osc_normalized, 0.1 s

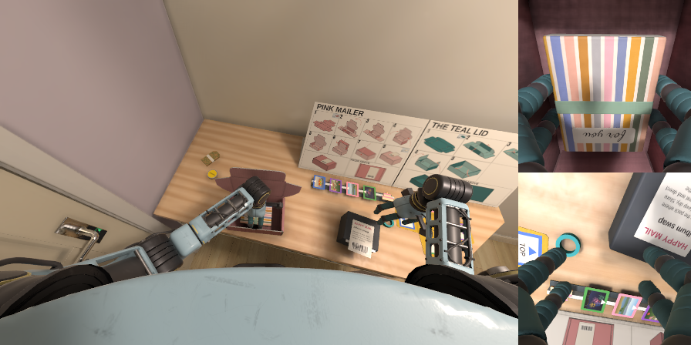R 313 -458 131, 0 0 -100, 0 100 0, 68, tips 18 -42 131, 19 43 131, -19 42 131, -19 -41 131. L 355 7 33, -1 0 -100, -100 10 1, 83, tips 19 49 131, 19 -50 131, -19 -50 131, -19 49 131. Base. Head 0 60. Camera 119 -2 775, 50 0 -87, 0 -100 0

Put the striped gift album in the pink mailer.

[0.000, 0.000, 0.000, 0.000, 0.000, 0.000, -0.23, 0.000, 0.000, 0.000, 0.000, 0.000, 0.000, 0.000, 0.000, 0.000, 0.000, 0.000, 0.000, -0.006, 0.005, -0.015, 0.000, 0.000, 0.000, -0.22, 0.000, 0.000, 0.000, 0.000, 0.000, 0.000, 0.000, 0.000, 0.000, 0.000, 0.000, 0.000, 0.000, 0.000, 0.000, 0.000, 0.000]
